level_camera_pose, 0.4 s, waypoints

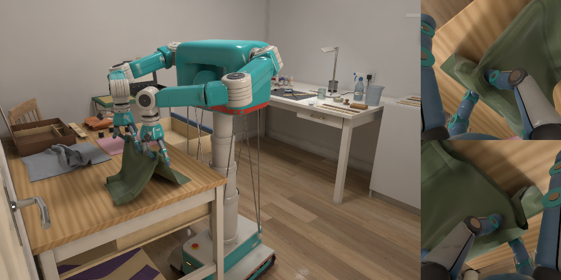R -344 438 1164, 0 100 0, 67 0 75, 5, tips 0 9 118, 83 0 119, 0 27 121, -75 0 122. L -208 443 1012, -1 100 1, -67 0 -74, 2, tips 0 -1 119, 75 0 122, 0 -17 120, -85 0 118. Base. Camera 1383, -1 35 94, 100 2 0
R414610541500600500567500575005t500500500i500500500m500500500r500500500 L448611503499600501433500426002t500500500i500500500m500500500r500500500 B500500500

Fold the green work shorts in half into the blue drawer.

R414596541499600500567501574000t500516486i502500498m500470484 L448597503499600501433500426000t500483486i501500499m500525484
